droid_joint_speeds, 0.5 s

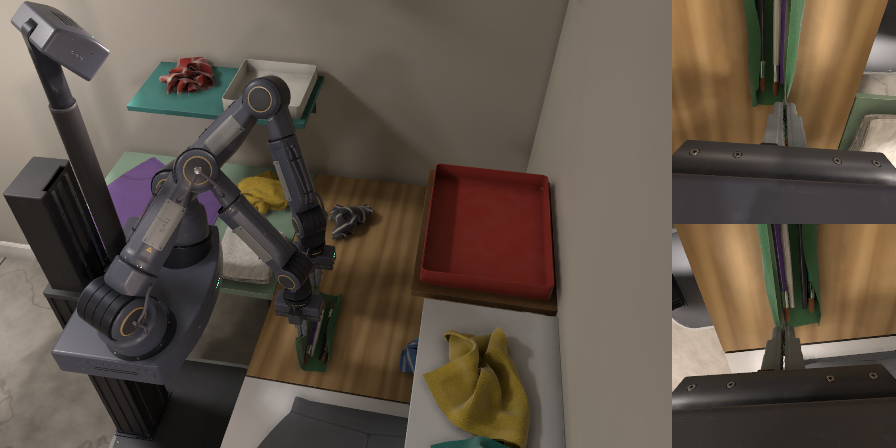R joints -65 73 -56 105 -123 -44 77, 418 -19 868, 3 0 -100, 100 -6 3, 2. L joints 0 44 8 114 -51 34 -42, 420 147 867, 3 0 -100, -100 6 -3, 2. Torso joints 568. Base. Camera 681 -927 2154, -13 70 -70, 99 16 -2

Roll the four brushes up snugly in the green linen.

[-0.03, -0.01, 0.00, 0.04, 0.01, 0.02, 0.00, 0.96, -0.01, -0.02, -0.01, 0.04, -0.01, -0.02, 0.02, 0.96, 0.000, 0.000, 0.000, 0.000]
